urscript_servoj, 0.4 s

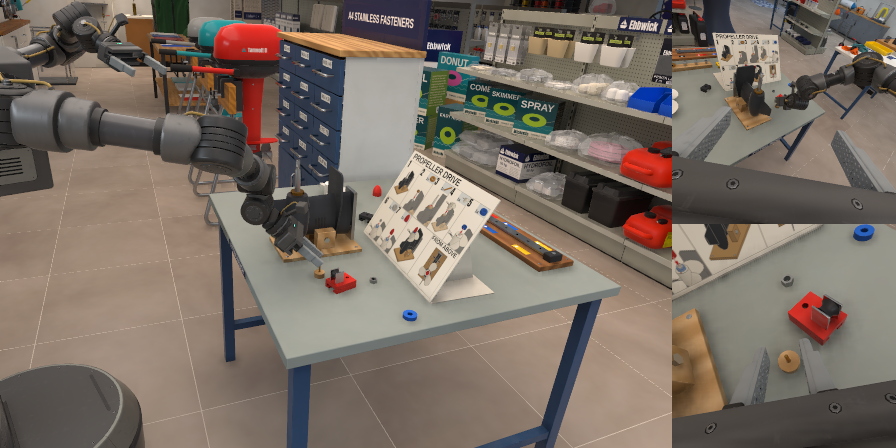R joints 85 40 -121 85 -49 -49 -10, 659 -450 55, 59 -45 -67, -61 -79 0, 34. L joints 96 46 -58 140 -53 -10 -50, 443 57 469, 41 -84 -36, -89 -46 6, 110. Torso joints 689. Base. Camera -63 -1344 676, 60 69 -41, 77 -64 6
servoj([1.4849, 0.6915, -2.1084, 1.4807, -0.8498, -0.8485, -0.1723]) # right
rq_move(177) # right
servoj([1.6678, 0.8001, -1.0171, 2.4409, -0.9238, -0.1782, -0.8641]) # left
rq_move(0) # left
set_torso([0.689])
set_base([0.000, 0.000, 0.0000])

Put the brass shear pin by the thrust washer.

servoj([1.4710, 0.6812, -2.1391, 1.4462, -0.7852, -0.8327, -0.2070]) # right
